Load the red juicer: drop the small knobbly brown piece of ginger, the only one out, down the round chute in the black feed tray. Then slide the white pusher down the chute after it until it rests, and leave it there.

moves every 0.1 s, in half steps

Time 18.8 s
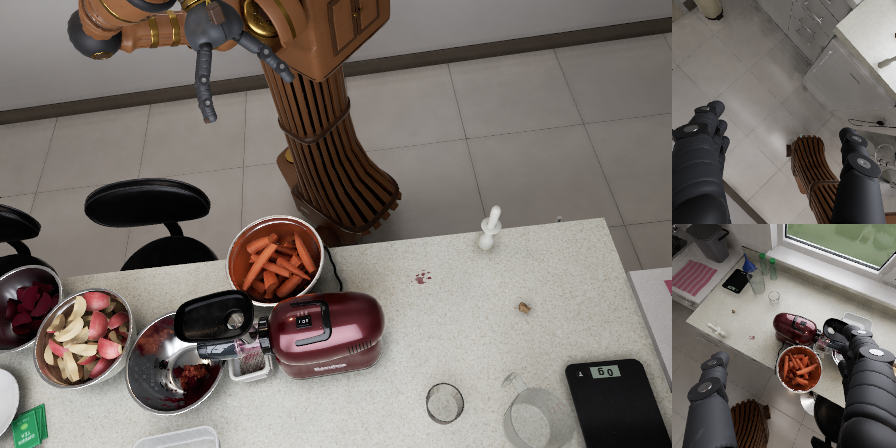C561 R448646392534573441418493444126t500425645i523574647m500574647r477574647e362654449 L600694547528590467431495428126t500576645i523426647m500426647r477426647e567667647

hold
Ri500503499r500503499
Ri500511495r500511495
Ri500517491r500517491
Ri500521487r500521487
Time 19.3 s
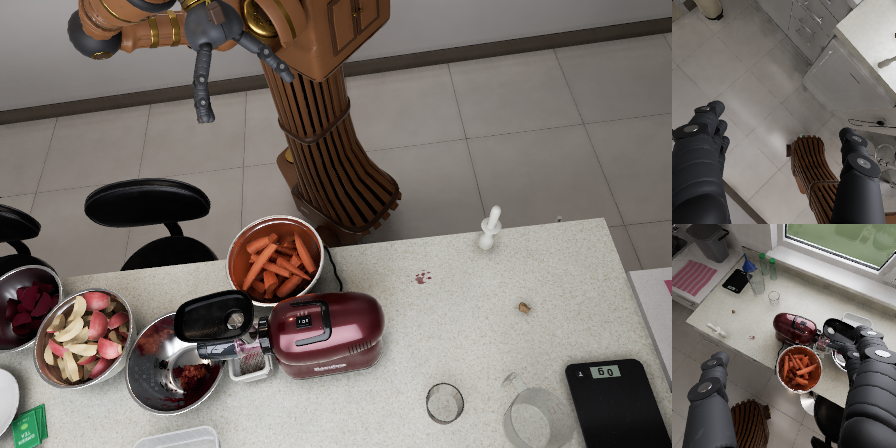C561 R448646392534573441418493444126t500425645i523583643m500574647r477583643e362654449 L600694547528590467431495428126t500576645i523426647m500426647r477426647e567667647

Ri500516489r500516489
Ri500511492r500511492
Ri500507495r500507495
Ri500505496r500505496
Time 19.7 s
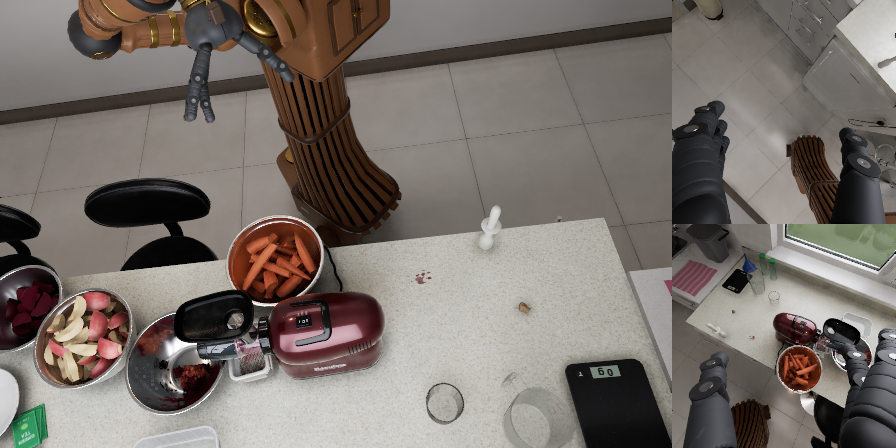C561 R448646392534573441418493444126t500424645i523602630m500574647r477602630e362654449 L600694547528590467431495428126t500576645i523426647m500426647r477426647e567667647

Ri500502498r500502498
hold
R506502494501500497500i500502498r500502498
R515504487501502495500i500502498r500502498
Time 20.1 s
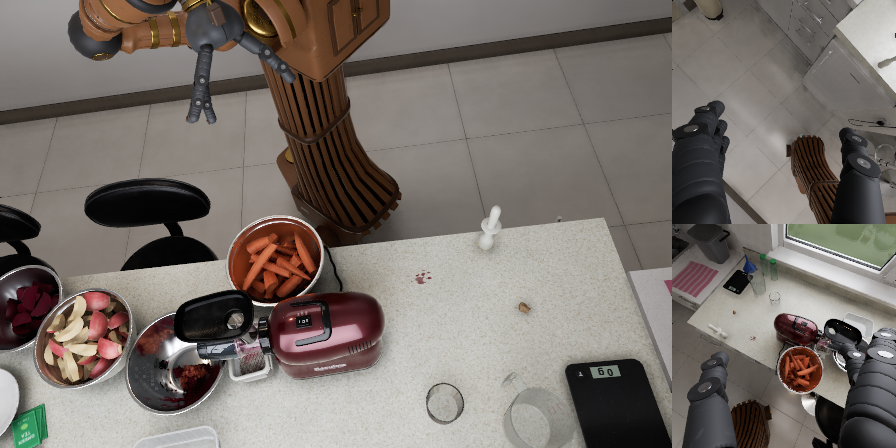C561 R448647391534573441418494444126t500424645i523599632m500574647r477599632e362654448 L600694547528590467431495428126t500576645i523426647m500426647r477426647e567666647

R525506479502502492500
R534510471503504489500
R542516464504504486500
R547520457504506484500i500503498r500503498
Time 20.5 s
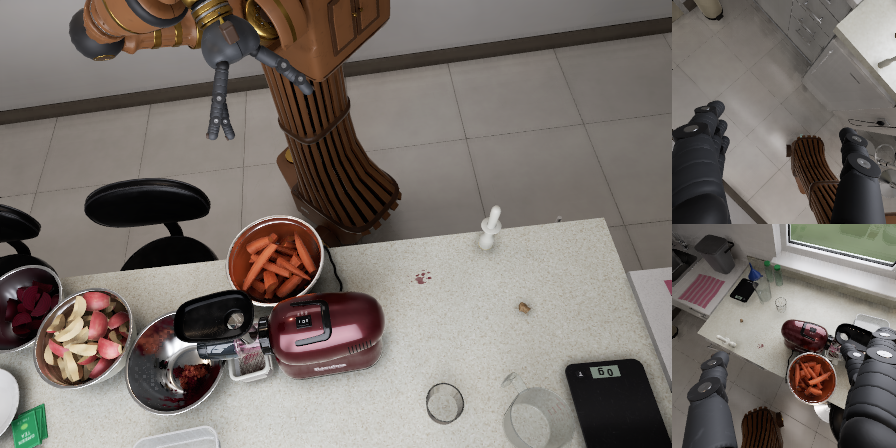C561 R457650384539571442416503446126t500424645i523598633m500574647r477598633e365652445 L600695547528590467431495428126t500576645i523426647m500426647r477426647e567666647

R553524451507506480500
R558530448509506479500i500504496r500504496
R560536444508508477500
R562540443507508475500
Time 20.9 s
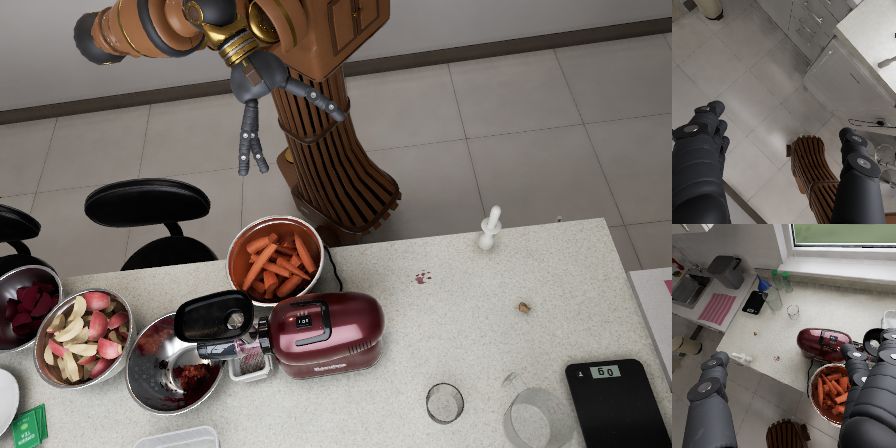C561 R470657372547568444415520452126t500424645i523602630m500574647r477602630e370650440 L600694547528590467431495428126t500576645i523426647m500426647r477426647e567666647

R562546443508508474500
R557550444511510475500
R552554447511510475500
R548558451509508476500
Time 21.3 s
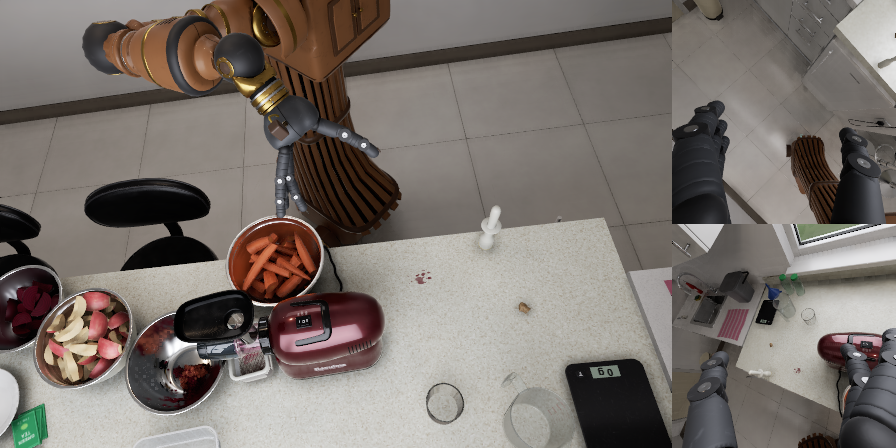C561 R483668360556563446417539460126t500424645i523603629m500574647r477603629e376650433 L600695547528590467431495428126t500576645i523426647m500426647r477426647e567666647

R543558454510508478500
R536556458510508481500
R530552464508508482500
R527550471508506482500
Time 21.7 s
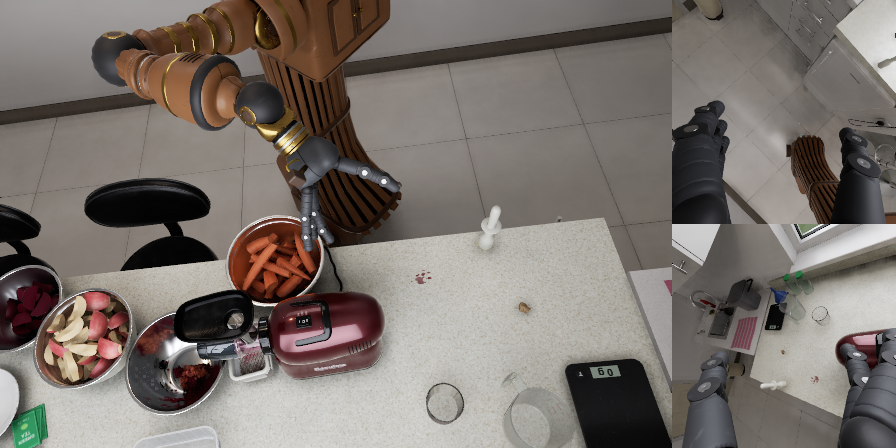C561 R491681351562558447422554469126t500424645i523603629m500574647r477603629e381653427 L600695547528590467431495428126t500576645i523426647m500426647r477426647e567666647

R521544476507504484500
R514536480507504489500
R508526486505504493500
R505516493501502495500
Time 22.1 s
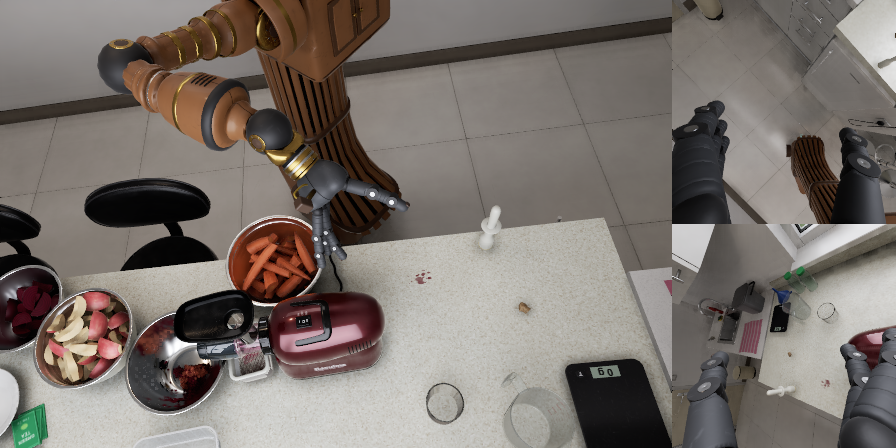C561 R493688347564556448425561473126t500424645i523603629m500574647r477603629e384655424 L600694547528590467431495428126t500576645i523426647m500426647r477426647e567666647

R503508498501502497500
hold
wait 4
R500500500
hold
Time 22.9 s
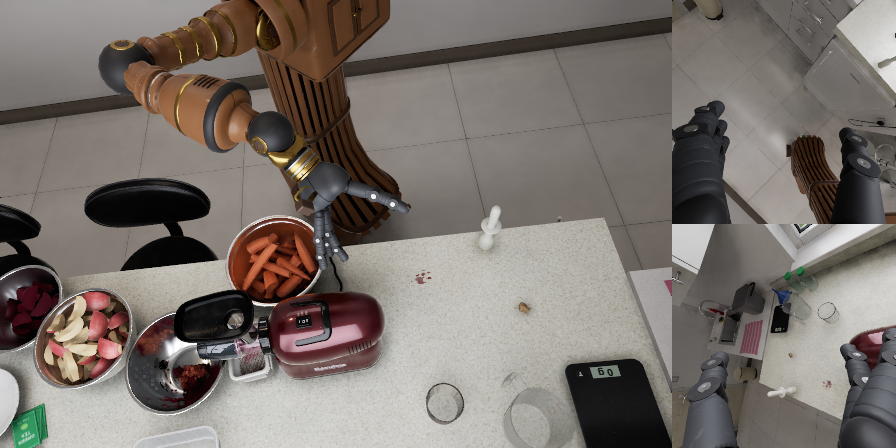C561 R494689347565555447426562474126t500424645i523603629m500574647r477603629e384655423 L600694547528590467431495428126t500576645i523426647m500426647r477426647e567666647

hold
R512506500507502489500t500505500m500495500
R522514499515506478500t500512500m500488500
R531522498524510465500t500511500m500489500
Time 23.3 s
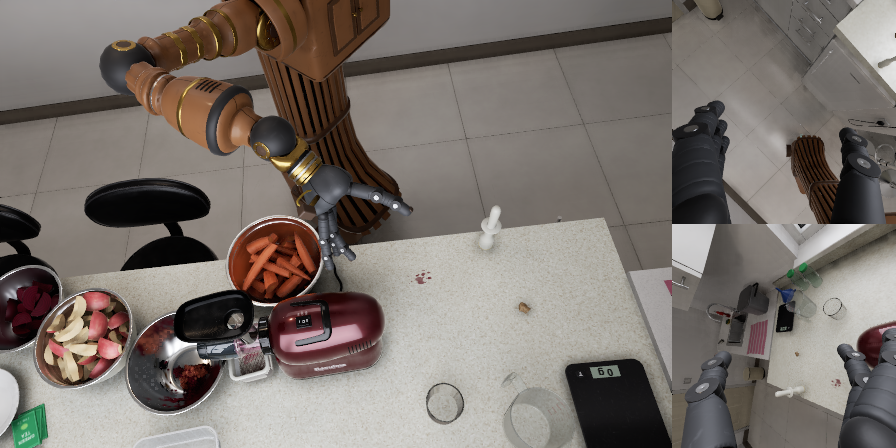C561 R497690347568553449431569479120t500430646i523603629m500568647r477603629e385655422 L600694547528590467431495428126t500576645i523426647m500426647r477426647e567666647

R538526499532512456500t500510499m500490499
R537526500533512453500t500508499m500489499
R531522501532512456500t500506500m500489500
R524518502532510459500t500506500m500488500
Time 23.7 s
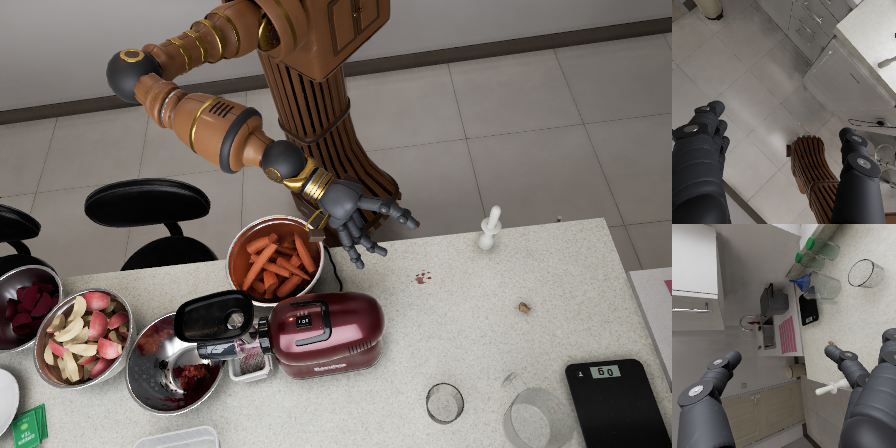C561 R505696347579540454457590505095t500441645i523603629m500553646r477603629e388658419 L600695547528590467431495428126t500576645i523426647m500426647r477426647e567666647

R519514501531510461500t500507500m500487496
R514510501531510461500t500508499m500488492
R513508502531508461500t500509499m500487485
R508508502531510461500t500509499m500488488
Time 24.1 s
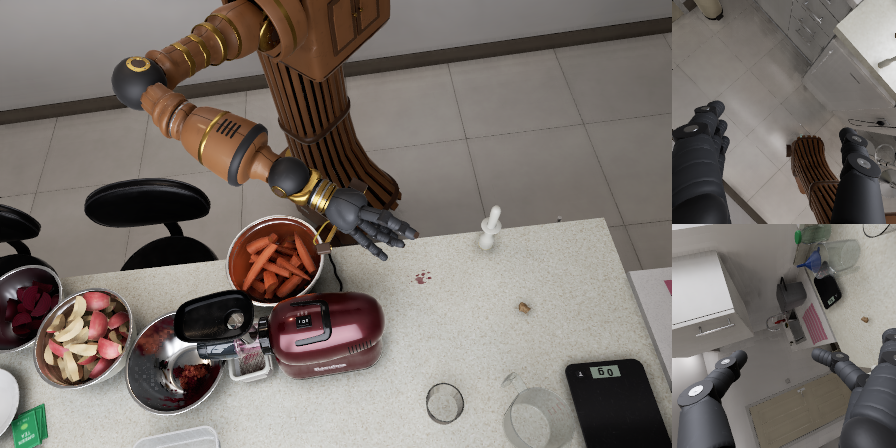C561 R508698347585528455483595526074t500447645i523603629m500539641r477603629e389661417 L600694547528590467431495428126t500576645i523426647m500426647r477426647e567666647

R504506500534510459500t500509496m500496493
R499504498535512457500t500510492m500497497
R495502499537514456500t500510489m500498499
R489500497538514455500t500513487
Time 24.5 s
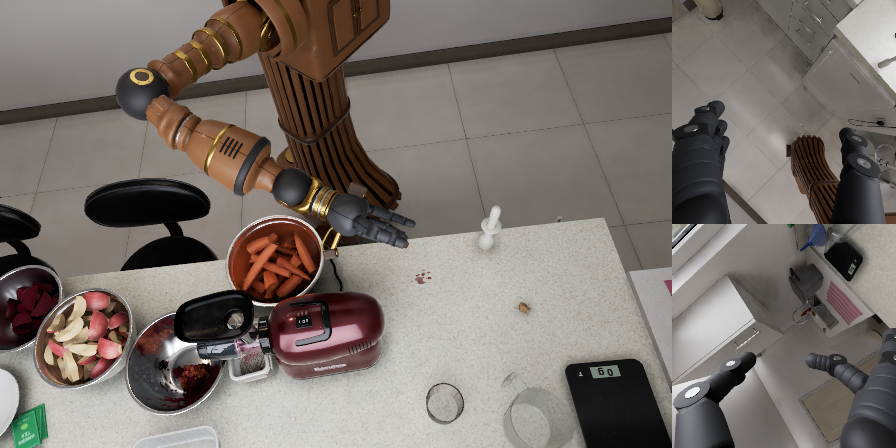C561 R509699346587512453516585551054t500459640i523603629m500530631r477603629e388667416 L600695547528590467431495428126t500576645i523426647m500426647r477426647e567666647

R486498496538514455500t500510496i500498502m500493498r500498502
R484498496539516456500t500497502i500500501m500499500r500500501
R482500497538516457500t500498499
R480500498540518458500t500500496
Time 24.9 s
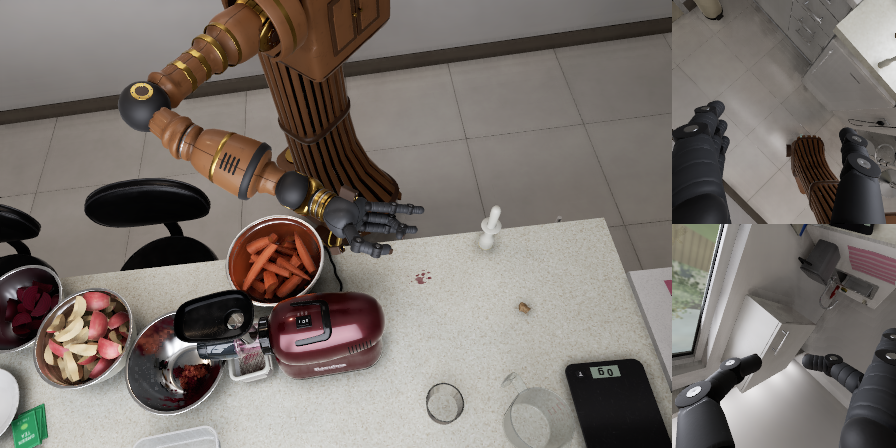C561 R506698345583498444548555569042t500467633i523603629m500527630r477603629e385675416 L600694547528590467431495428126t500576645i523426647m500426647r477426647e567666647

R478502499541518460500t500503496
R479504500541516460500t500501500m500497499
R482506501541516460500t500506499i500499501m500488495r500499501e486560508
R487508505542514462500t500503499i500502498m500499500r500502498e491550505 Le500502500
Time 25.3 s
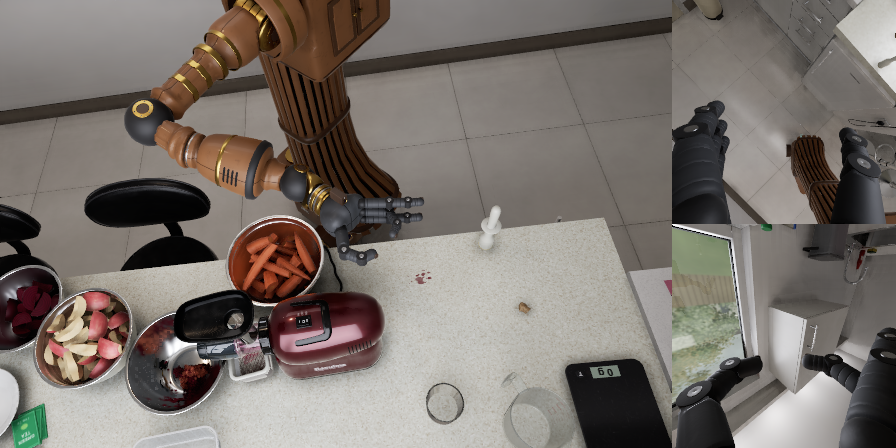C561 R501699345573493432568513572041t500468630i523601631m500526630r477601631e381688417 L600694547528590467431495428126t500576645i523426647m500426647r477426647e566666647

R491508508543512463500t500501499m500504502
R494508510542510464500e499552505
R501508513541508467500i500503497m500504501r500503497
R506506515543506466500
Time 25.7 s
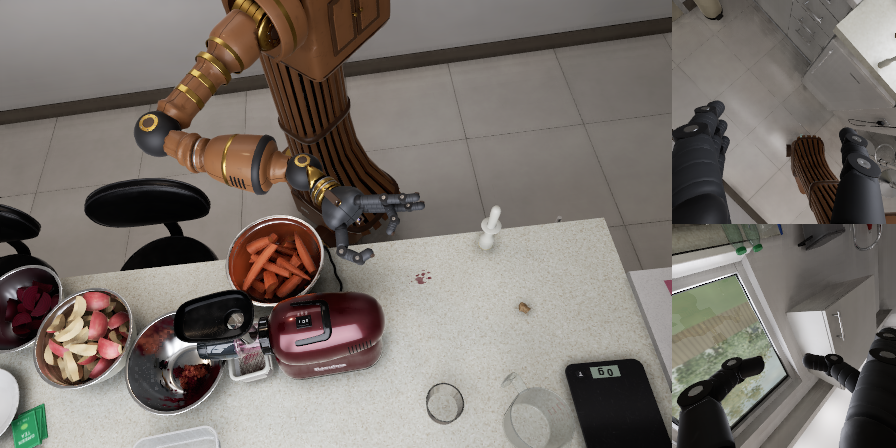C561 R500702346565498424571466561040t500470629i523600631m500527631r477600631e381700419 L600695547528590467431495428126t500576645i523426647m500426647r477426647e567667647

R512504516544506465500
R520502514546504464500
R527498510549502465500
R531496501550504466500
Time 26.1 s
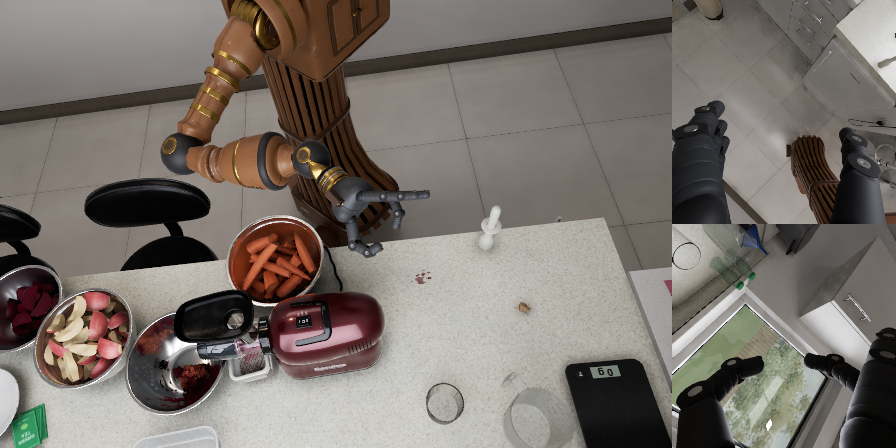C561 R503702349563507423560433543041t500470629i523600631m500528631r477600631e388720419 L600694547528590467431495428126t500576645i523426647m500426647r477426647e567667647

R533496493550506466500
R536500482551508468500
R538504469554510473500
R542512464556510477500
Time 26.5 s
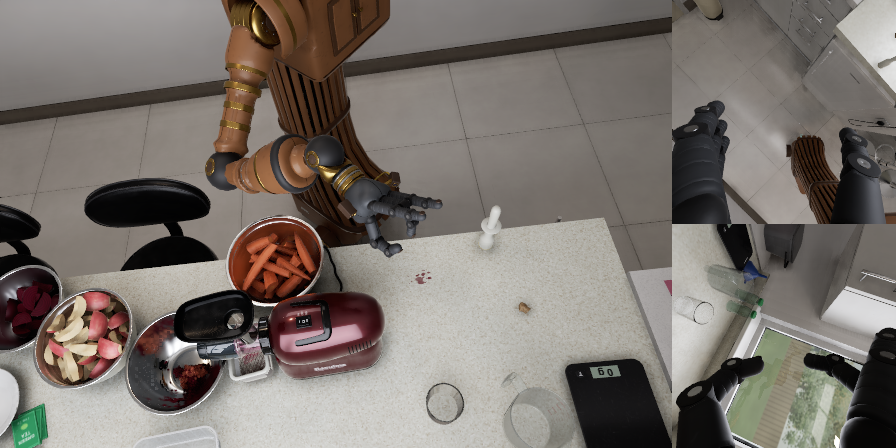C561 R510702346563522425542410509041t500470629i523600631m500528631r477600631e410736418 L600694547528590467431495428126t500576645i523426647m500426647r477426647e567667647

R548518463556510481500
R555524468556512486500
R563528477558512489500
R569530488558512492500
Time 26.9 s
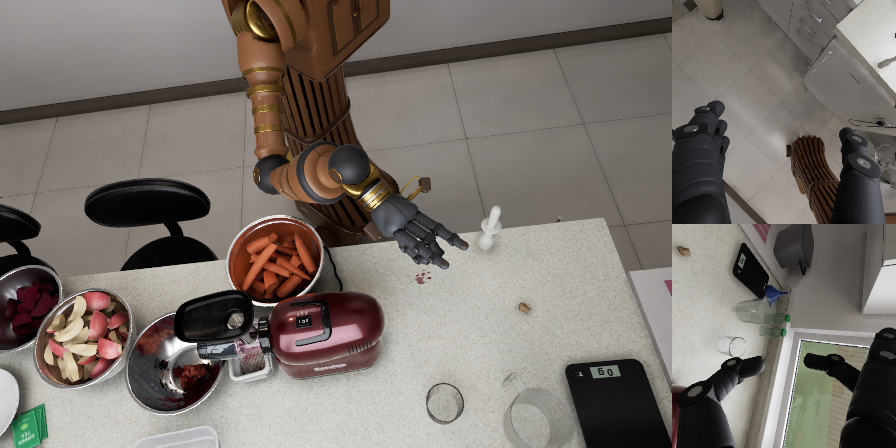C561 R522708339561545435528411465041t500470629i523600631m500528631r477600631e439738415 L600694547528590467431495428126t500576645i523426647m500426647r477426647e567667647

R573528495554512494500
R576526504551514496500
R579526512549516497500
R581526516546518496500
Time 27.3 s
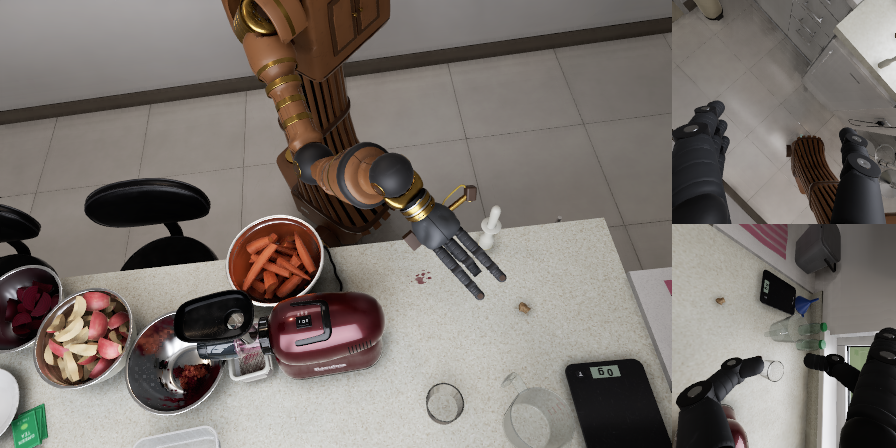C561 R541716339558568455518436426041t500470629i523600631m500528631r477600631e464730416 L600694547528590467431495428126t500576645i523426647m500426647r477426647e567667647

R583524519545522495500
R584526518541528495500
R585530515538532494500
R584536514533538493500
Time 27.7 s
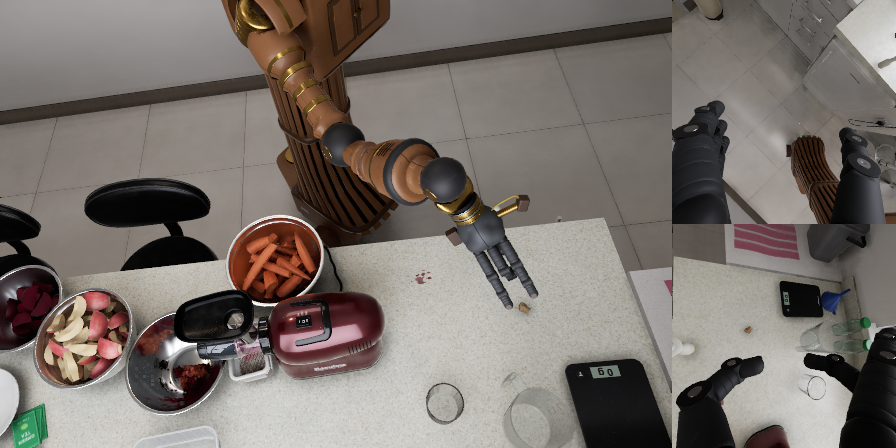C561 R557721343554578467502460408041t500470629i523600631m500528631r477600631e481718420 L600694547528590467431495428126t500576645i523426647m500426647r477426647e567667647

R579540509529542490500
R571544507525544490500
R563544505519544489500
R551542505513538490500
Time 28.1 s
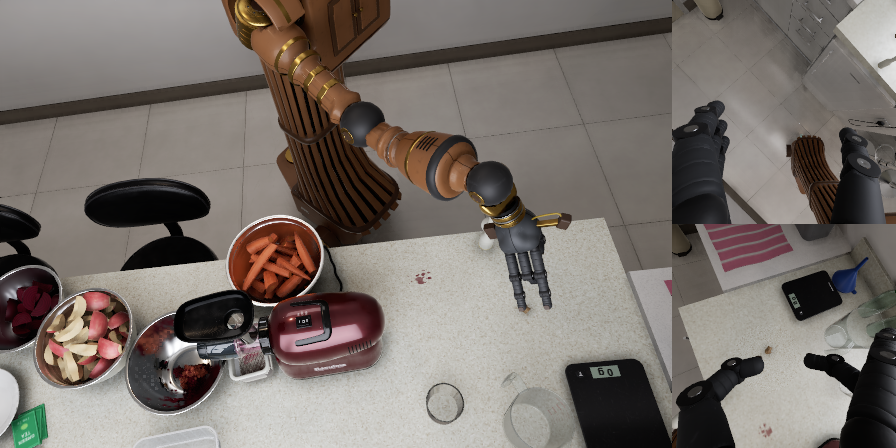C561 R575731345549582469470482406041t500470629i523600631m500528631r477600631e492709425 L600695547528590467431495428126t500576645i523426647m500426647r477426647e567667647

R541536504508532491500
R527526503505524493500
R516514504504514495500
R505506501501506497500
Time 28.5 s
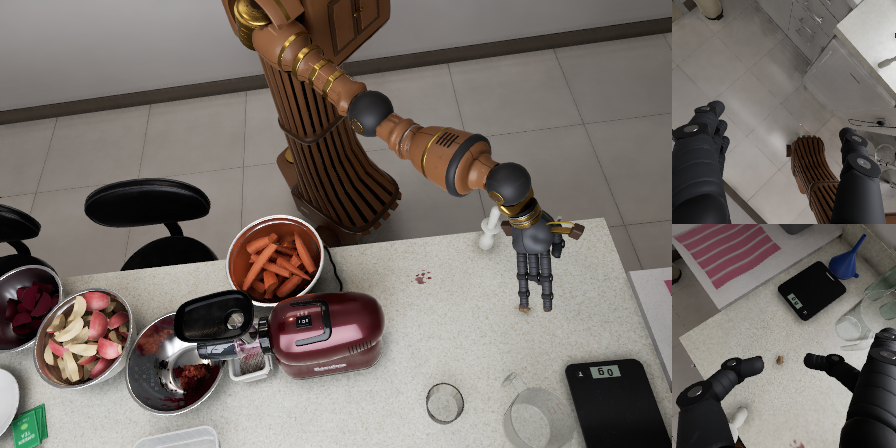C561 R583738346546581464450490414041t500470629i523600631m500528631r477600631e496705427 L600695547528590467431495428126t500576645i523426647m500426647r477426647e567667647

hold
R500500500500500500500
hold
R500500500
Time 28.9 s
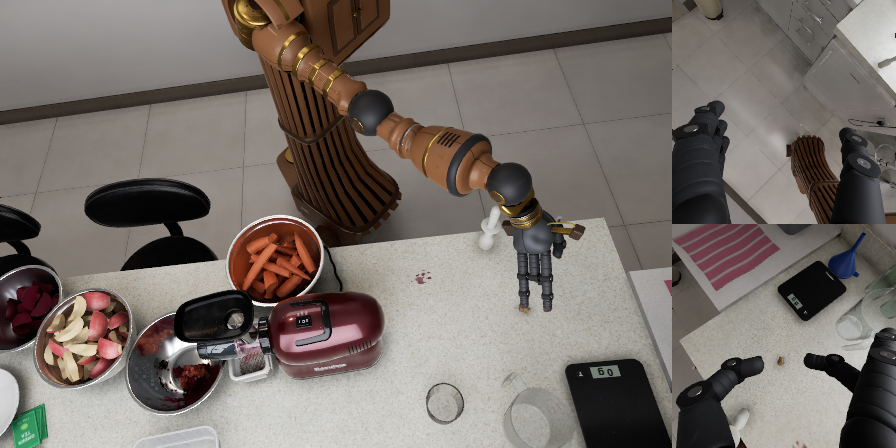C561 R583738346546581464449491415041t500470629i523600631m500528631r477600631e496705427 L600694547528590467431495428126t500576645i523426647m500426647r477426647e567667647

hold
R497504499e500508500 L498504501e498504501
R497514499e500518500 L498514501e498512501
R500524500e500526500 L500524500e498524501
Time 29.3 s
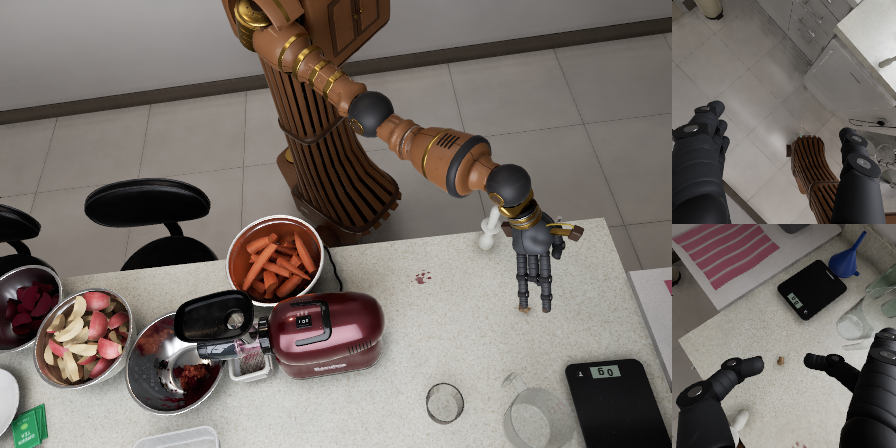C561 R583740346546581464449491415041t500470629i523600631m500528631r477600631e496707427 L600696547528590467431495428126t500576645i523426647m500426647r477426647e567668647

R500532500e500534500 L500532500e500534500
R500542500e500542500 L500542500e510558497
R500550500e500546500 L500550500e529594490
R500548500e500544500 L500548500e528594488
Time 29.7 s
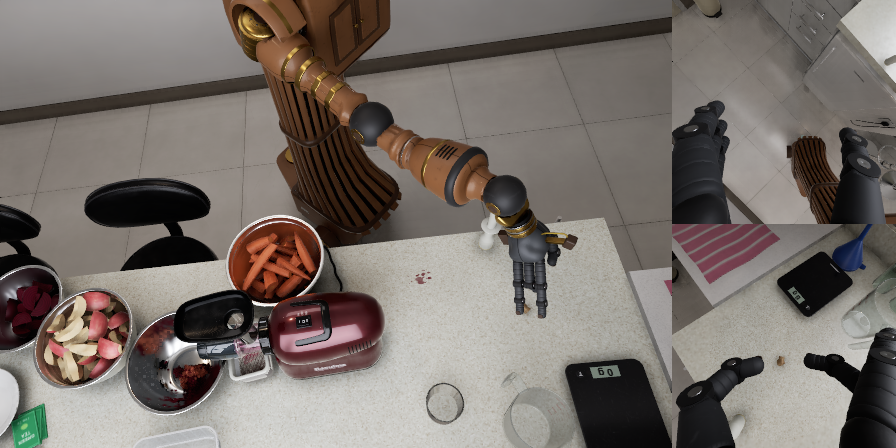C561 R583749346546581464449491415041t500470629i523600631m500528631r477600631e496715427 L600705547528590467431495428126t500576645i523426647m500426647r477426647e570682646

R501542502e500542500 L501542502e511562496
R500538500e500540500 L499540503e498538501
R498538501e500542500 L497538502e495530503
R497538499e500542500 L497540502e502544499
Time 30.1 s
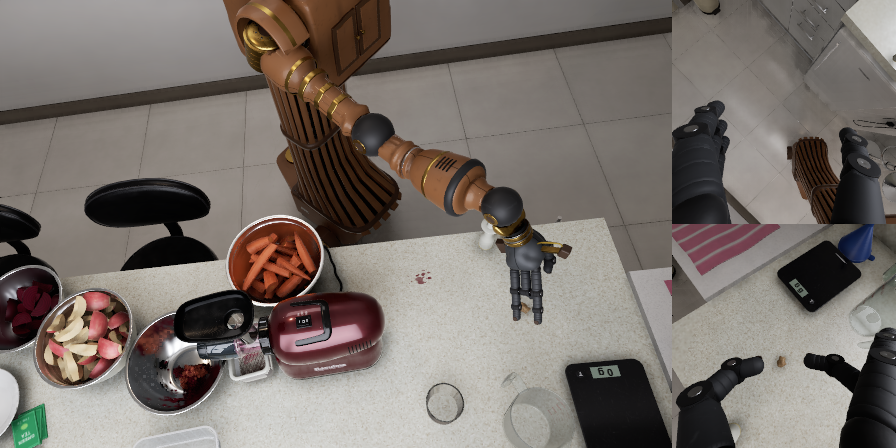C561 R583759346546581464449491415041t500470629i523600631m500528631r477600631e496725427 L600715547528590467431495428126t500576645i523426647m500426647r477426647e571693645

R498542501e500544500 L498542501e502546499
R500542500e500544500 L500544500e500544500
R501542502e500542500 L501542502e500542500
R500542500e500542500 L500542500e502546499
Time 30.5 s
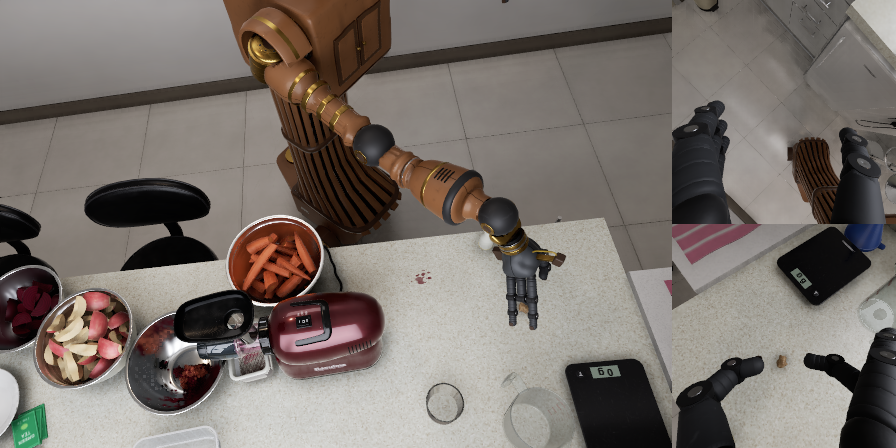C561 R583767346546581464449491415041t500470629i523600631m500528631r477600631e496734427 L600723547528590467431495428126t500576645i523426647m500426647r477426647e572704645

R500540500e500542500 L498542501e502544499
R500540500e500542500 L498540501e497536502
R500540500e500542500 L500538500e495530503
R498538501e500542500 L500538500e498534501
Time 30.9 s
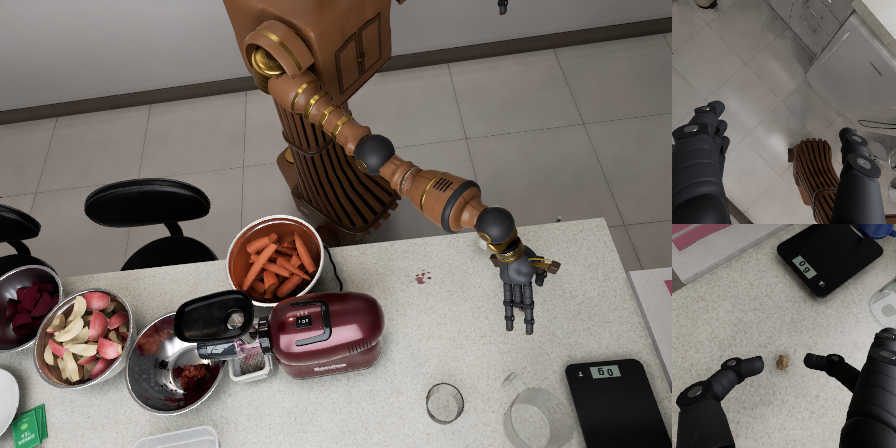C561 R583777346546581464449491415041t500470629i523600631m500528631r477600631e496743427 L600733547528590467431495428126t500576645i523426647m500426647r477426647e571712645

R498538501e500540500 L498540501e503548498
R500542500e500542500 L498542501e503548498
R500540500e500542500 L500540500e497534502
R500538500e500540500 L500538500e497532502
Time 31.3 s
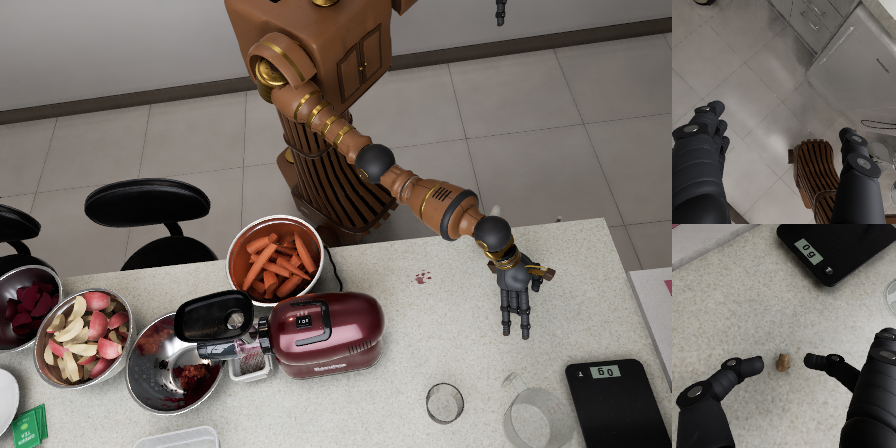C561 R583787346546581464449491415041t500470629i523600631m500528631r477600631e496753427 L600743547528590467431495428126t500576645i523426647m500426647r477426647e571721645

R498534501e500538500 L498534501e489518504
R500528500e500536500 L498528501e471486510
R500518500e502526499 L498518501e473480509
Le490494503
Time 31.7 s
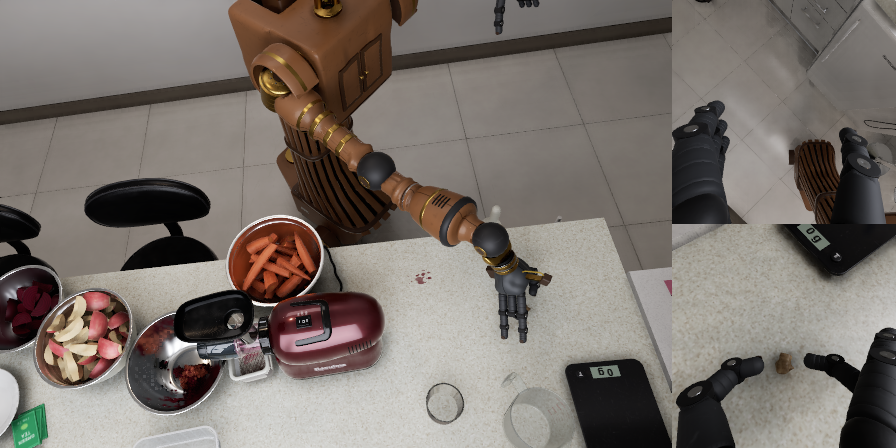C561 R583793346546581464449491415041t500470629i523600631m500528631r477600631e496760427 L600749547528590467431495428126t500576645i523426647m500426647r477426647e567721647

L500500500
hold
hold
hold
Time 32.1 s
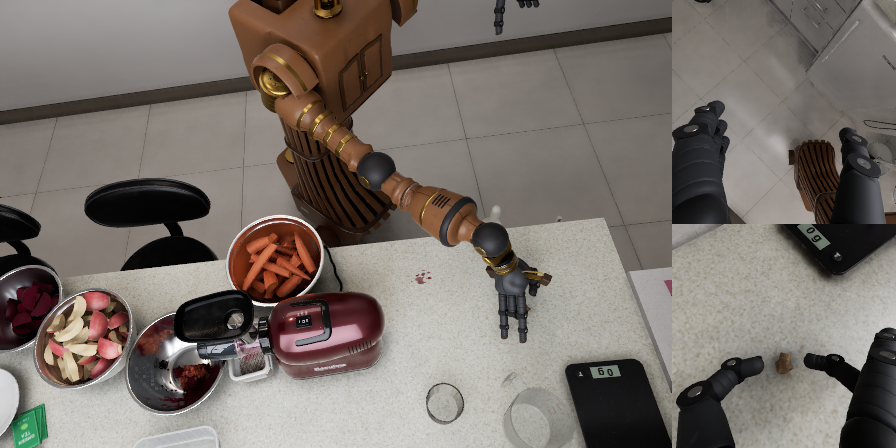C561 R583793346546581464449491415041t500470629i523600631m500528631r477600631e496760427 L600749547528590467431495428126t500576645i523426647m500426647r477426647e567722647

hold
R497504499
R497508499
R499510498
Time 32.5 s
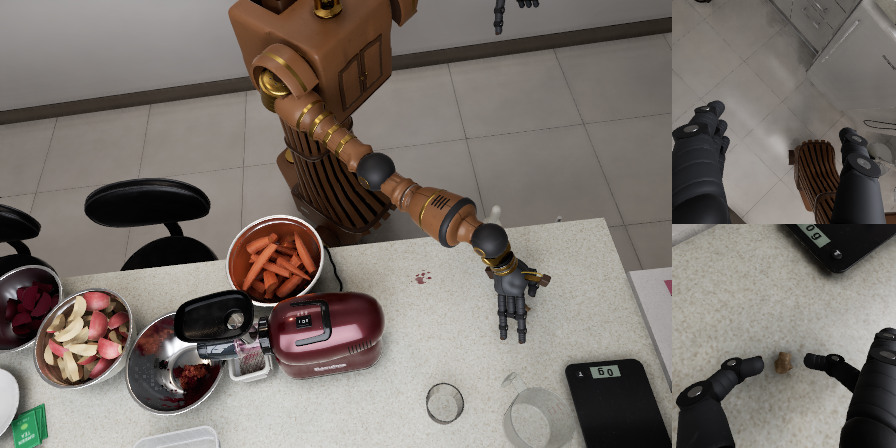C561 R583794346546581464449491415041t500470629i523600631m500528631r477600631e496760427 L600749547528590467431495428126t500576645i523426647m500426647r477426647e567722647

R499512498
R497512499
R497510499
R499510498
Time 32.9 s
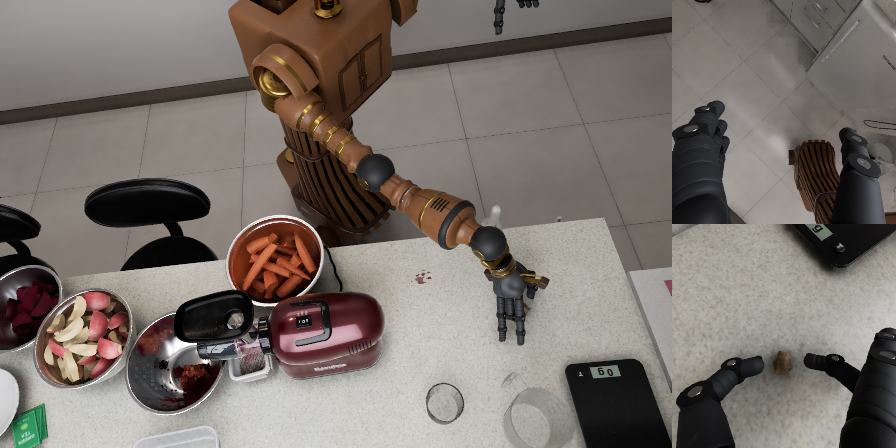C561 R583797346546581464449491415041t500470629i523600631m500528631r477600631e496761427 L600749547528590467431495428126t500576645i523426647m500426647r477426647e567722647

R498510501
R498510501
R500510500
R500510500
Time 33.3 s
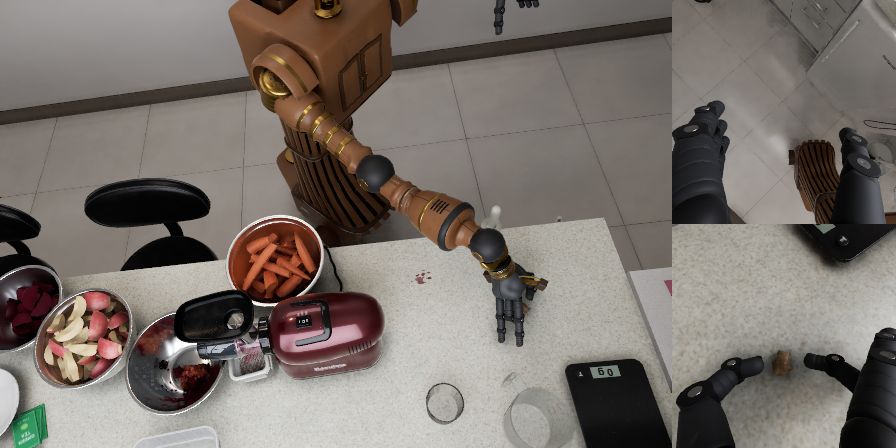C561 R583799346546581464449491415041t500470629i523600631m500528631r477600631e496762427 L600749547528590467431495428126t500576645i523426647m500426647r477426647e567722647

R498510501
R498512501
R497512499
R497510499
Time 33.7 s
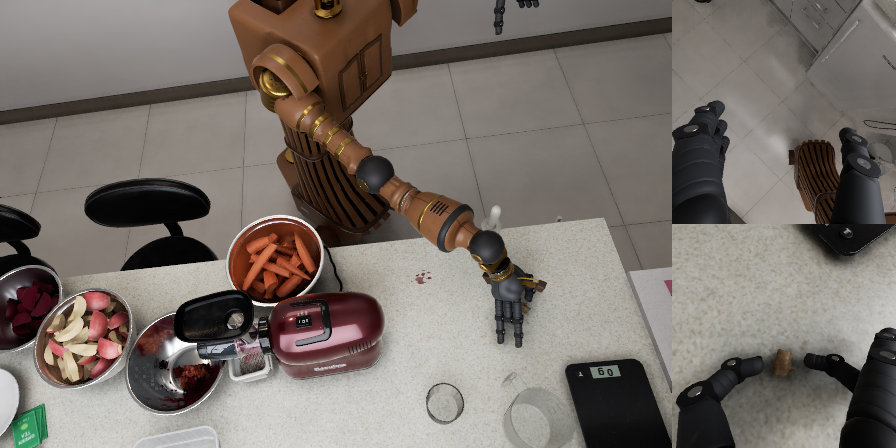C561 R583801346546581464449491415041t500470629i523600631m500528631r477600631e495764428 L600749547528590467431495428126t500576645i523426647m500426647r477426647e567722647

R498514501r500502498
R497518499
R499500498r500503498
Rr500503497
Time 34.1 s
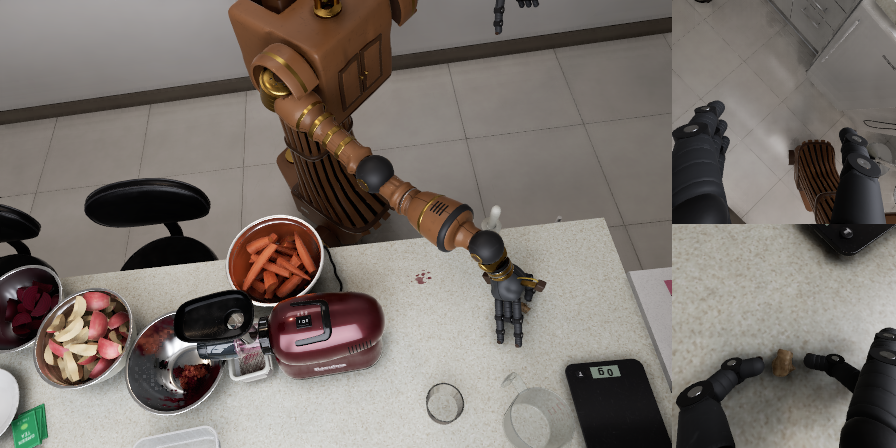C561 R583801346546581464449491415041t500470628i523600631m500528631r477601631e496763428 L600749547528590467431495428126t500576645i523426647m500426647r477426647e567722647

Rt500500501
Rr500501499
hold
hold
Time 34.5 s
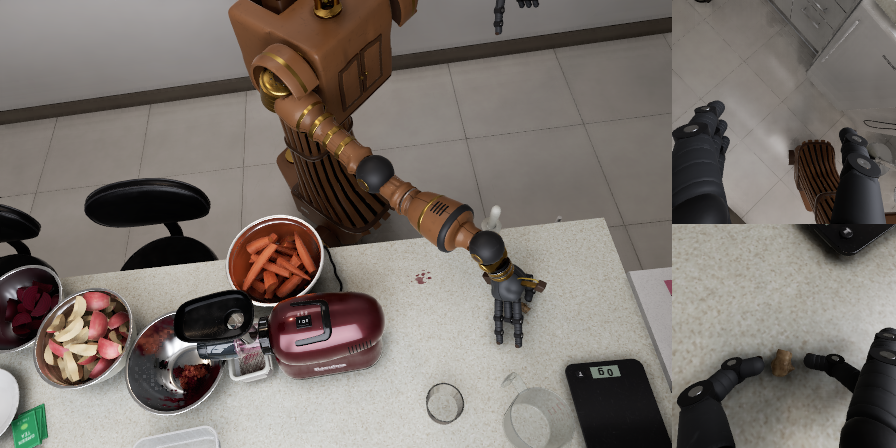C561 R583801346546581464449491415041t500470629i523600631m500528631r477603628e496763427 L600749547528590467431495428126t500576645i523426647m500426647r477426647e567722647

R500502500t500505501i500502498m500495500
R498504501t500505500
Rt500505500m500495500
R499506498m500495500
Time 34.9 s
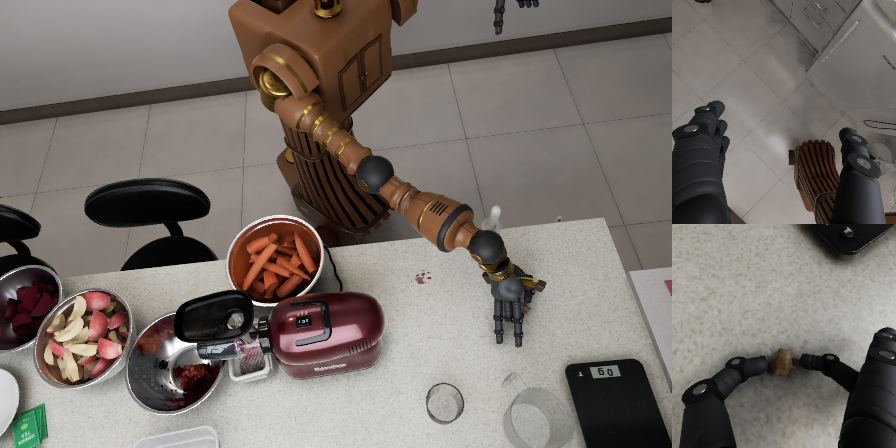C561 R583801346546581464449491415032t500474629i523600632m500524631r477603629e495764428 L600749547528590467431495428126t500576645i523426647m500426647r477426647e567722647

Rt500503500m500495500
R499504498m500495500
Rt500503500m500495500
Rt500504500m500495500
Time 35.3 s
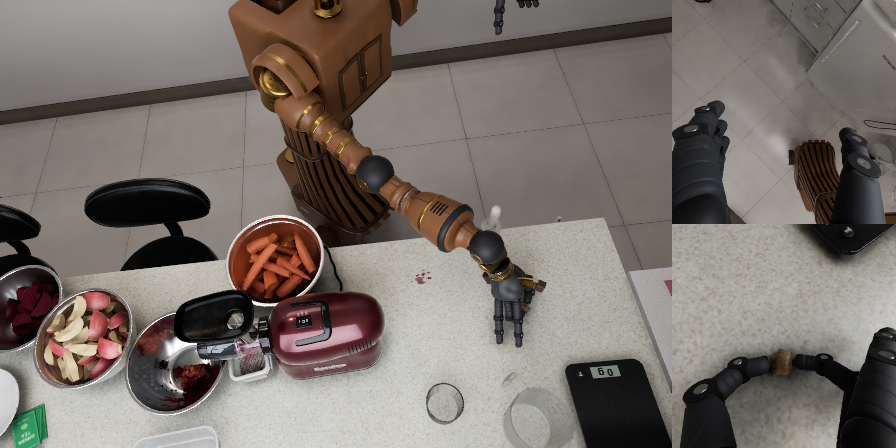C561 R583802346546581464449491415023t500476629i523600632m500517631r477603629e495764428 L600749547528590467431495428126t500576645i523426647m500426647r477426647e567722647

Rm500495500
Rt500504500m500495500
Rt500499500m500499499
Rt500502499i500502498m500496497r500498502
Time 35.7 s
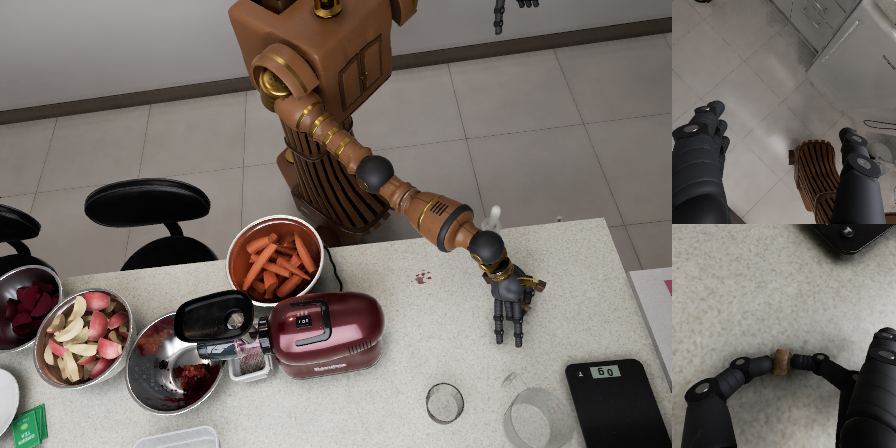C561 R583802346546581464449491415019t500478629i523600632m500515631r477603629e495764428 L600749547528590467431495428126t500576645i523426647m500426647r477426647e567722647

Rt500504498i500499501m500492495r500494505
Rt500506498i500496504m500490495r500494505
Ri500494505m500491496r500494505
Rt500507498i500494505m500491496r500494505
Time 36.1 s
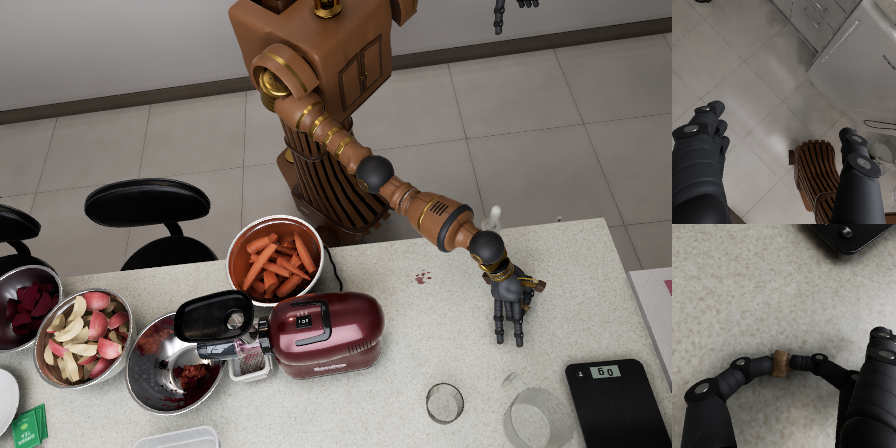C561 R582802346546581463449491415017t500479628i523595636m500513630r477600631e495764428 L600749547528590467431495428126t500576645i523426647m500426647r477426647e567722647

Ri500494504m500490496r500494505
Rr500494505
Ri500498501m500489495r500494505 L500498500
R500496500e498496501 L500492500e500492500
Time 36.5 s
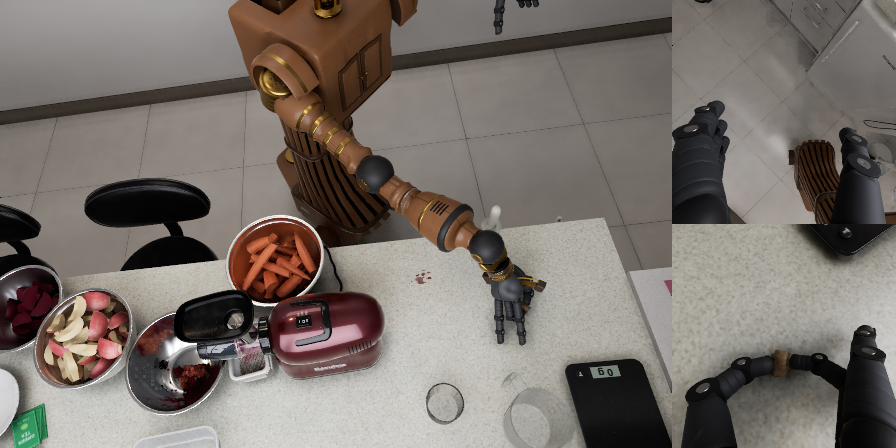C561 R582801346546581463449490415016t500479628i523586642m500513631r477599632e495764428 L600749547528590467431495428126t500576645i523426647m500426647r477426647e567722647

R500482500e498482501 L499478498e500478500
R500466500r500492506e500466500 L499464498e497458499
R500450500t500505498i500504497m500493496r500493505e500458500 L500452500e485428502
R498446501t500503499i500505497m500496498e500458500 L498448501e479422503
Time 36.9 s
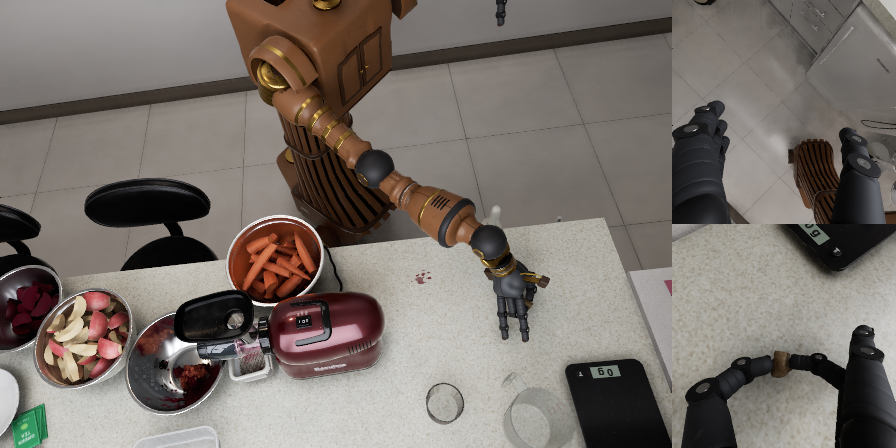C561 R583793346546581464449491415016t500479629i523584643m500513631r477590639e495757428 L600740547528590467431495428126t500576645i523426647m500426647r477426647e565712647

R498454501i500506496r500498501e500460500 L498454501e491444501
R500462500i500507496e500462500 L499462498e502464499
R502460499e500460500 L502462499e500460500
R503460501i500504497r500499501e500462500 L503460501e500460500
